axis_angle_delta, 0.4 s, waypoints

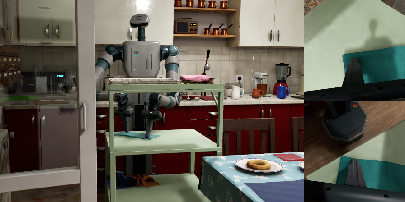R 472 -173 817, -23 19 -96, 63 78 0, 0. L 676 -68 817, 34 -27 -90, -62 -78 0, 0. Base. Camera 2793 -467 1301, -97 20 -12, 20 98 1

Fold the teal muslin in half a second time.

right position: -0.7 1.1 -0.2; rotation: -0.02 0.01 -1.00 9.8; gripper: 0.3
left position: 0.8 -2.6 -0.2; rotation: 0.00 0.01 -1.00 9.8; gripper: 0.3
base: 0.0 0.0 0.0
